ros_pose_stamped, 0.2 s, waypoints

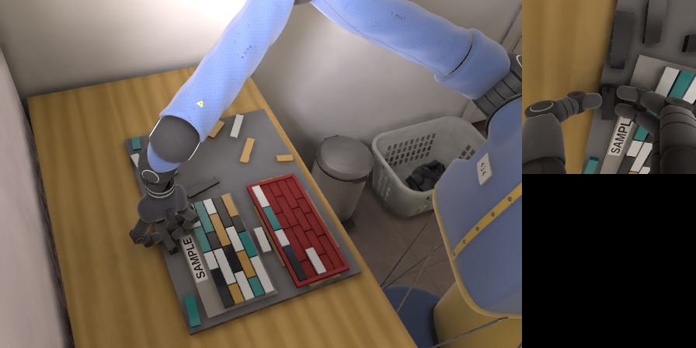R 858 -6 23, -1 0 -100, -85 -52 1, 20, tips 0 -22 159, 15 21 160, -15 21 160. Base. Camera 742 637 1033, -9 -64 -76, -100 3 9
pose: {position: {x: 0.8578, y: -0.0062, z: 0.0232}, orientation: {x: 0.873, y: -0.488, z: -0.002, w: 0.003}}
gripper: {position: 0.0204}
thumb: {thumb_x: 0.0000, thumb_y: -0.0222, thumb_z: 0.1586}
index: {index_x: 0.0152, index_y: 0.0207, index_z: 0.1604}
middle: {middle_x: -0.0152, middle_y: 0.0207, middle_z: 0.1603}
base: {forward: 0.0000, left: 0.0000, turn_left: 0.000}

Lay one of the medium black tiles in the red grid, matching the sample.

pose: {position: {x: 0.8577, y: -0.0063, z: 0.0188}, orientation: {x: 0.872, y: -0.489, z: 0.000, w: 0.005}}
gripper: {position: 0.0000}
thumb: {thumb_x: 0.0000, thumb_y: -0.0181, thumb_z: 0.1575}
index: {index_x: 0.0152, index_y: 0.0157, index_z: 0.1604}
middle: {middle_x: -0.0152, middle_y: 0.0157, middle_z: 0.1603}
base: {forward: 0.0002, left: -0.0005, turn_left: -0.001}
